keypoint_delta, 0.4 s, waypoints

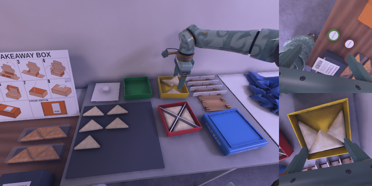R 193 402 486, -1 100 -1, 0 1 100, 87. L -463 316 -68, 1 100 -1, -35 1 94, 110. Base. Head -21 46. Camera 471, 0 71 70, 100 0 0

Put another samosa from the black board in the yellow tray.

R527520499499501506507499497 L500500500 B500500500 E501500
